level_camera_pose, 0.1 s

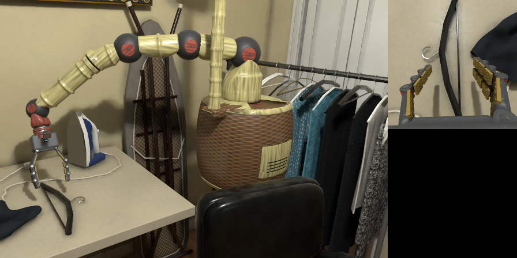R -503 617 1181, 27 88 -38, -82 0 -58, 95. Camera 699, 1 32 95, 100 -4 0
R374654545527588462418500442095

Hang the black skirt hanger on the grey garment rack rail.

R375662546524590464418499443095
